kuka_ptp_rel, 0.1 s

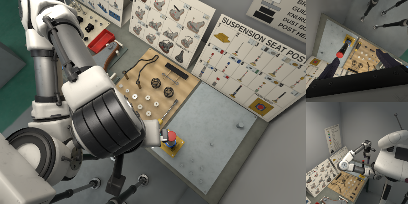R joints -39 111 47 137 -136 -99 -150, 410 -152 371, 0 0 -100, -64 77 0, 110. Torso joints 662. Base. Camera 423 -233 790, 19 26 -95, 60 -80 -9

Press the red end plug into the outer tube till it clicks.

END
